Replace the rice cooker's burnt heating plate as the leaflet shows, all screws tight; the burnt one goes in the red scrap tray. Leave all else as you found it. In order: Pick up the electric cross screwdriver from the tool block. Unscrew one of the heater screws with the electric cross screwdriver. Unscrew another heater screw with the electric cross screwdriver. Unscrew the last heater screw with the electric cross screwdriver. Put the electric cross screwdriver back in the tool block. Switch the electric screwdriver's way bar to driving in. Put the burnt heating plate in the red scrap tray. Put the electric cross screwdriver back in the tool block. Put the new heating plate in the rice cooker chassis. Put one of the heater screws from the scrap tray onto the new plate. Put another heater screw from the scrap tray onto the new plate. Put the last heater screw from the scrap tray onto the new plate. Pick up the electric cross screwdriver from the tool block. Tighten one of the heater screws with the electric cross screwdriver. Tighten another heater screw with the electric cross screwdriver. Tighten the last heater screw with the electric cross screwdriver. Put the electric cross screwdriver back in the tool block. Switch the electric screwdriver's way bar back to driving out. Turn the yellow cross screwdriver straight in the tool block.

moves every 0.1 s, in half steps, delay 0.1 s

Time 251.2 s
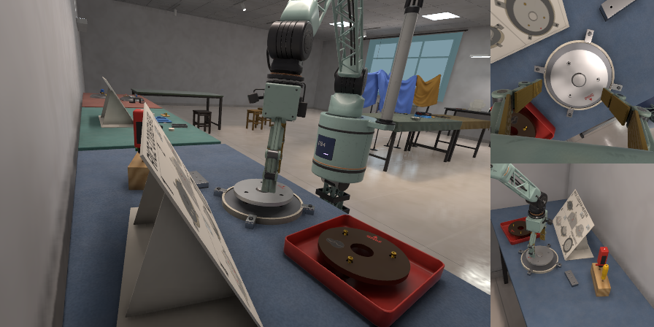C518 R522565418498600497519503598152e568404498

R531498464493466504484
R531496464494466505500
R531496464494466505483
R529496465494466505500
R529496465494466505483
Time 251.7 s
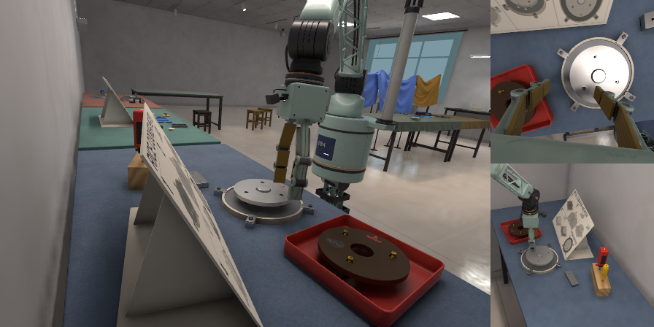C518 R531564406495599490482509598114e574403495

R531498464494466505500
R531496464495466507483
R531496464495466507500
R531496464493466508483
R529496465493468508500
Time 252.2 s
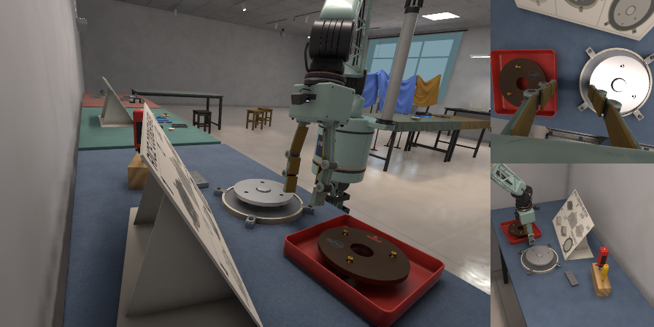C518 R539563396493598484449510586085e581403492

R531496464495468507483
R531496464495466507500
R529498465493466508483
R531496464494466510500
R533496463496468509483
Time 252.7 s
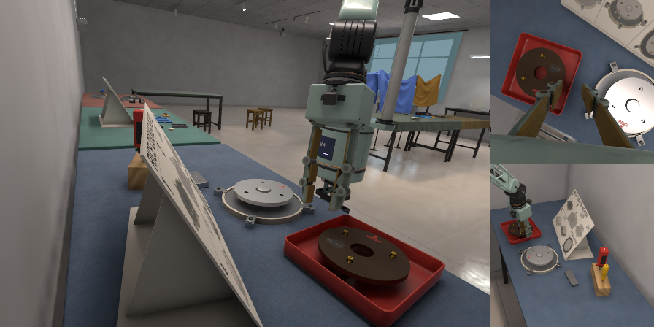C518 R548562387491597477424508564049e586403490

R531496464494468510500
R529498465494466510480
R531502464494468510500
R527508466496472509500
R519520477496480506500
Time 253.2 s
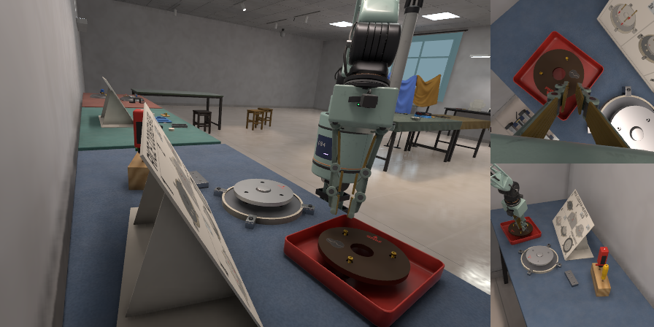C518 R556562376490595470407502537020e592404487

R510528488497488504500
R503520496
hold
hold
hold
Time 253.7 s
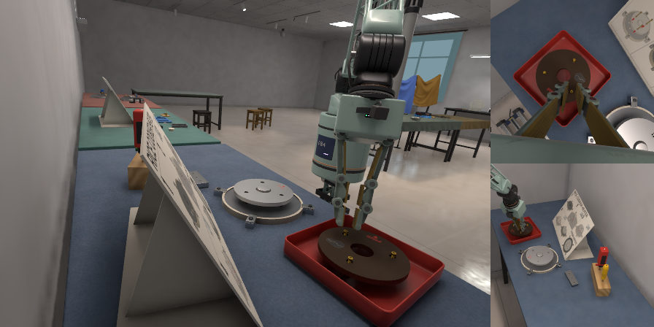C518 R558566374490594468405500530020e593407484

hold
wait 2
R502510499
R502518499
R499522498
R499516498
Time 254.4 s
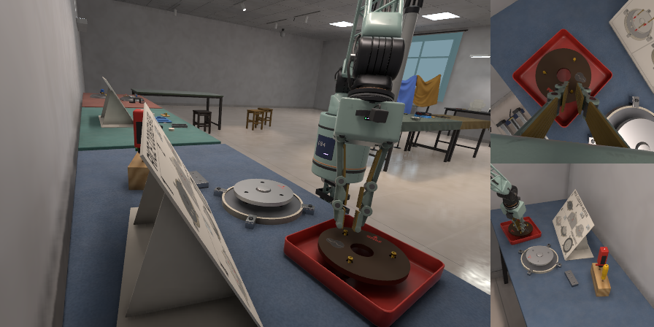C518 R558568374490594469405500530021e593408483

hold
hold
R500500500498500501480
hold
hold
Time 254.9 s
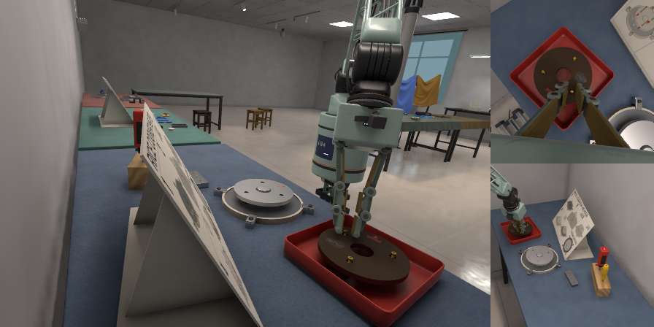C518 R558570374490594468405500530019e593410483

hold
hold
hold
R500474500
R499446503
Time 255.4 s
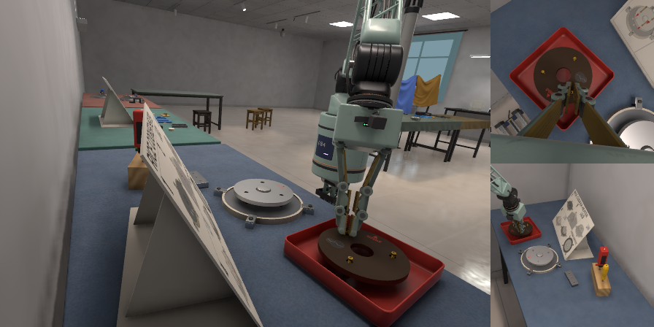C518 R558570374490594468405500530008e593410483

R496430509
R486440516502502499500
R466462544502506499500
R447482572502508499500
R435494585501510497500
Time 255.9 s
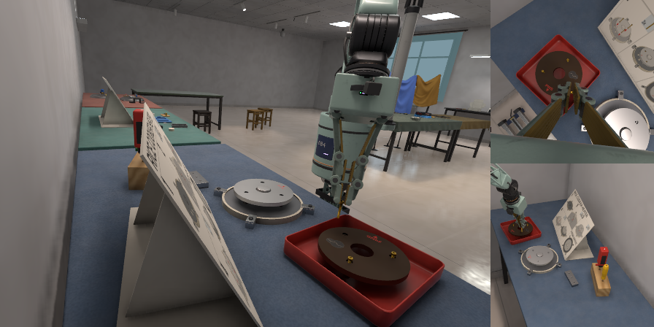C518 R553556381488594468406499533008e593399490

R436496586502510499500
R436496586503512501500
R436498586504512500500
R439500583504512500500
R443502574504512500500
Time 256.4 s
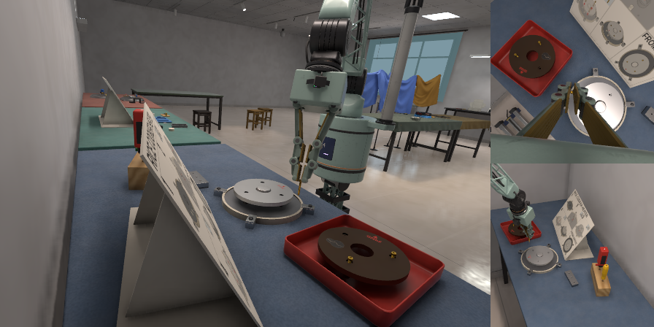C518 R535555405486594468409501542008e583389503

R465514549
R483530524503504501500
R494526505503502501500
hold
hold
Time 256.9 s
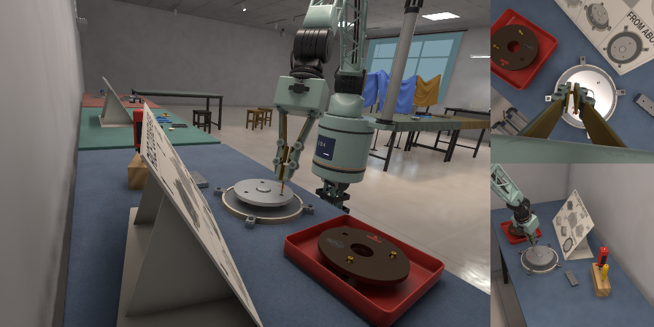C518 R529559414485594470411500546008e577388506

hold
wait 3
R500502500
R501508502
R501512502
R500512500
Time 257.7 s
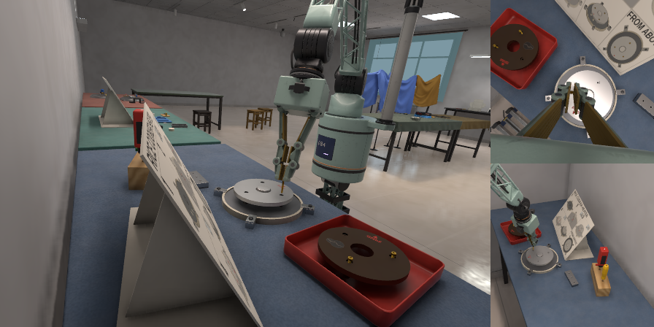C518 R529559414485594470411500546008e577389506

R500510500
R500510500
R501512502
R501512502
R500512500
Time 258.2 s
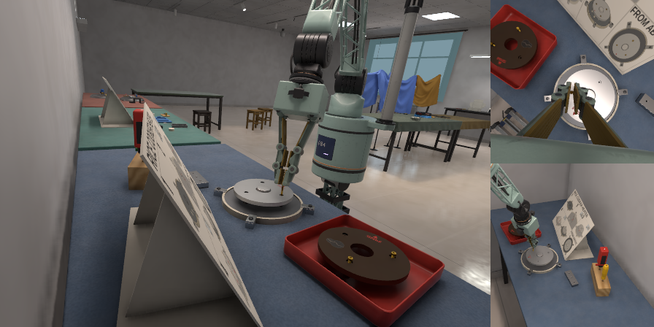C518 R529562414485594470411500546008e576391505

R500510500
R500512500
R500512500
R500510500
R500510500
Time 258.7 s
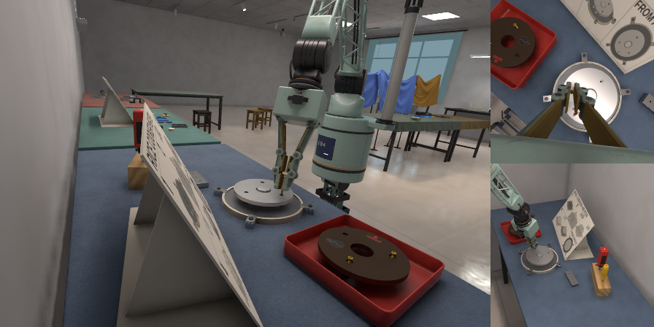C518 R529566414485594470411500546008e575393503

R500510500
R500512500
R501508502
hold
hold
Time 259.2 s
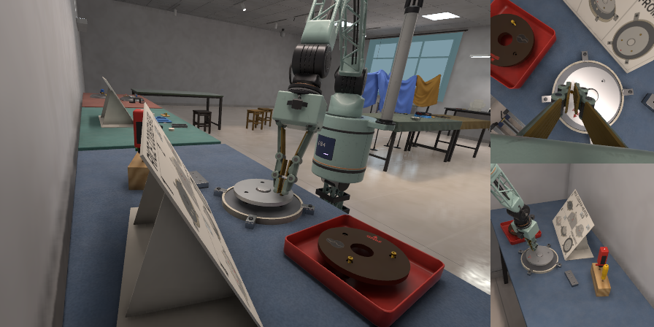C518 R529569414485594470411500546008e575394502

hold
R500500500500500500513
hold
hold
hold
hold
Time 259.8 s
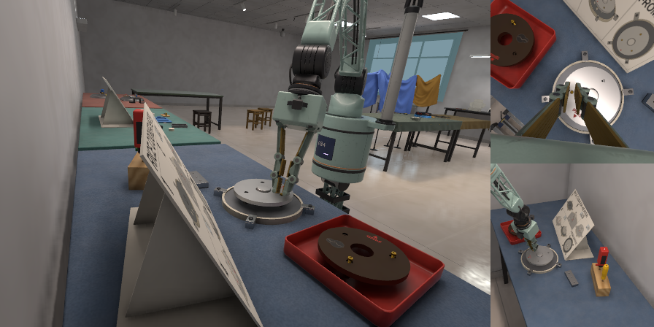C518 R529569415485594470411500546020e575394502

hold
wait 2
R501478493
R504458482500498500500
R518464452500496500500
R530488422502492499500
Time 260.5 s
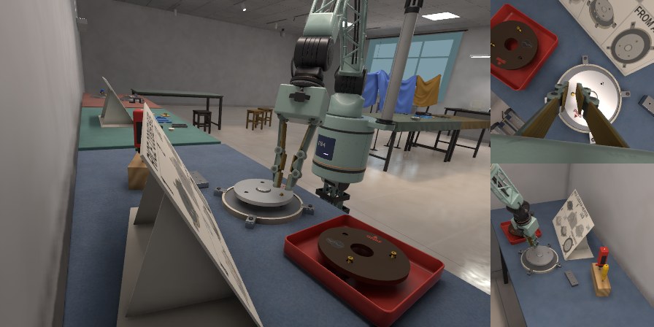C518 R530563412485594470411500545021e576392503

R535500406502492499500
R535498406498492501500
R535496406496492502500
R536498403498492501500
R535498406497492499500
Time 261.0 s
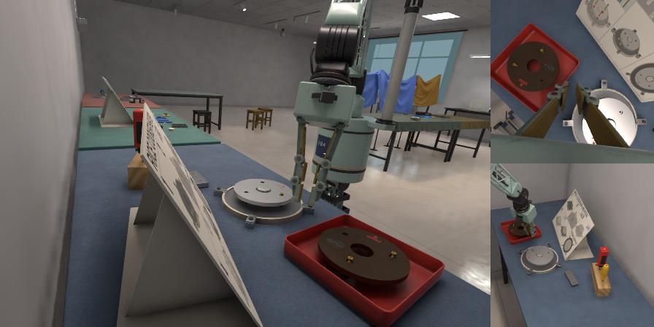C518 R539562386487595471408500539021e583401493

R535498406496492500500
R535498406494492501500
R537498405496492500500
R533504411496492500500
R529512420496494500500
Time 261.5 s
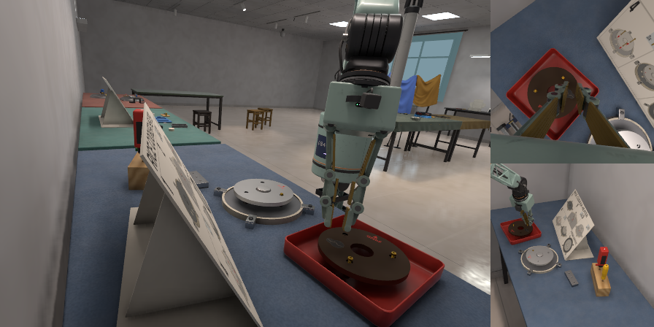C518 R549561360490595471405500532021e589415481

R517524451494496501500
R507532478
R502520495
R500508500
hold
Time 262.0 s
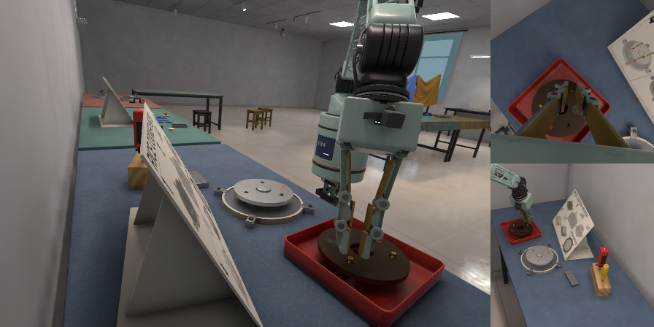C518 R552566351490594469404500529021e591426474

hold
hold
hold
hold
R500510500
R500518500
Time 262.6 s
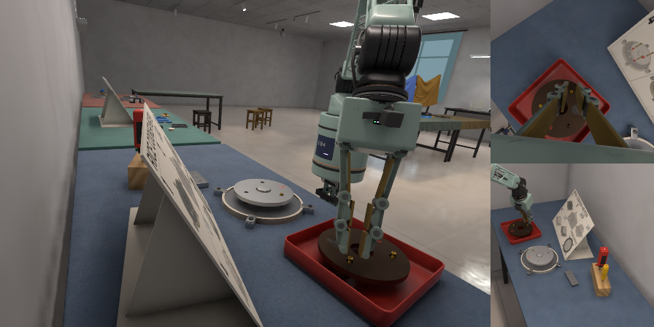C518 R552566351490594468404500529021e591425474

R500520500
R500514500
R500508500
hold
hold
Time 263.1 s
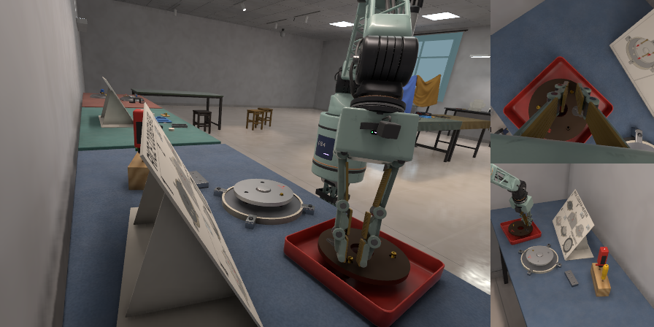C518 R552570351490594468404500529021e590427473

R500498500500500500479
hold
hold
hold
hold
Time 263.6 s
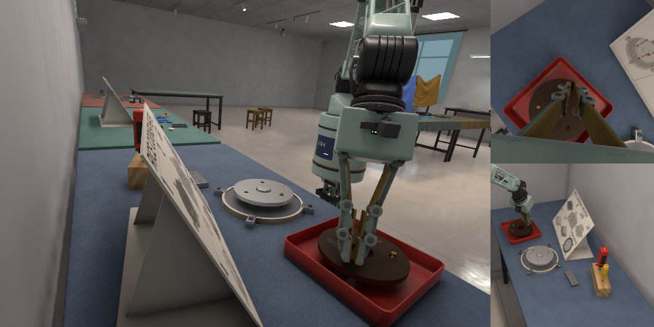C518 R552570351490594468404500529008e590427473

hold
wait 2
R500476500
R501450502
R499434507
R494442514502502499500
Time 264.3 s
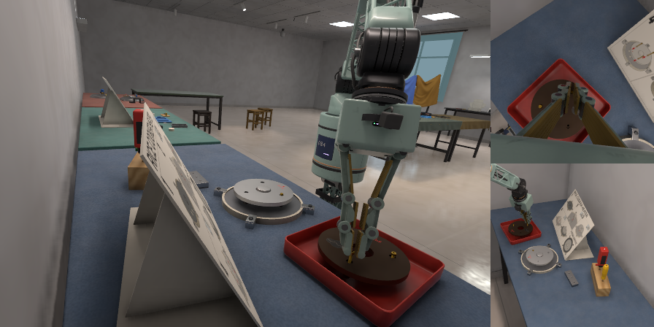C518 R552565351490594467404500529007e591424475

R480460544502504499500
R468480575502506499500
R462494589502506499500
R460498592504506498500
R461496594504508498500
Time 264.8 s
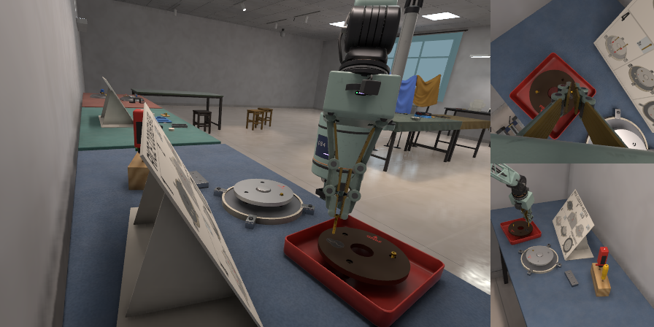C518 R546556366489594467406500533007e588409485

R461498594504508500500
R462498593504508500500
R461498594506510499500
R461498594506510499500
R460498592504510500500
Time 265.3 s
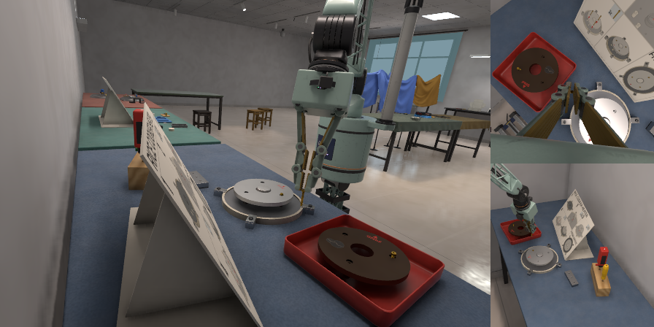C518 R535555392486594467409501540007e582395498

R460500592504510500500
R461500594504510500500
R460498592504510498500
R460498592504510498500
R462500589504510500500
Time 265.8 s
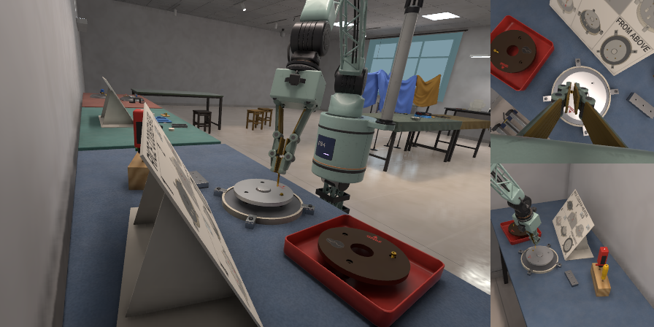C518 R524554418484594469413501549007e576385510

R468506579504510500500
R479518551
R489528522
R496522505
hold
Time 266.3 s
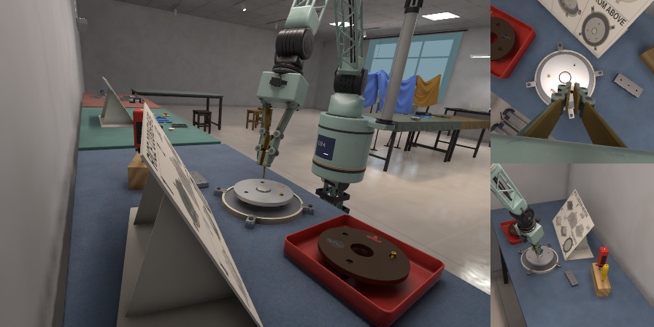C518 R517558435482594471416501554007e570382517

hold
R500500500500502500500
hold
hold
hold
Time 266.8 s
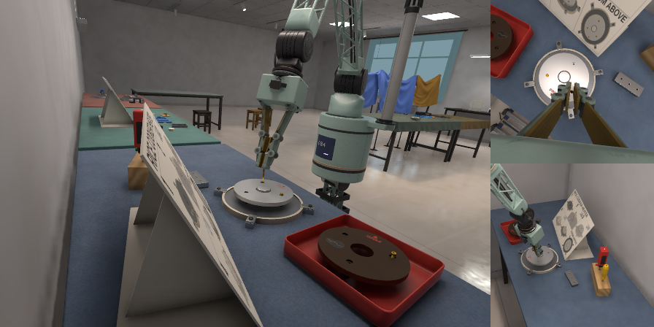C518 R517558435482594472416500555007e570383516

R500504500
R501510502
R499512503
R498512501
R500510500
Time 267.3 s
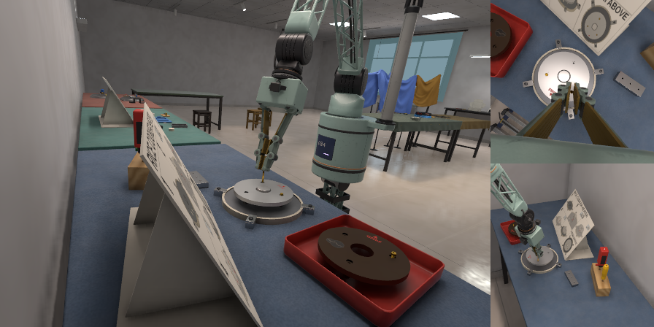C518 R517560435482594472416500555007e569384516

R500510500
R500510500
R500512500
R500512500
R500510500
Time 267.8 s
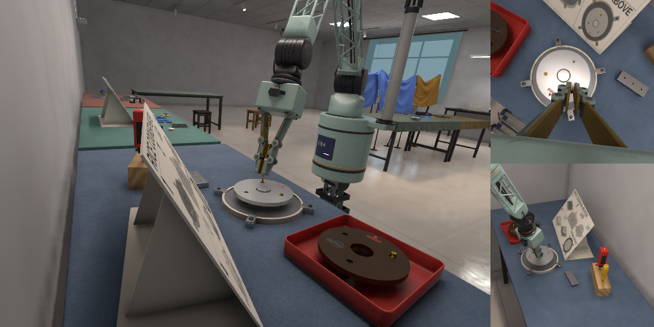C518 R517563435482594472416500555007e568386514

R500512500
R501512502
R501512502
R500510500
R500512500
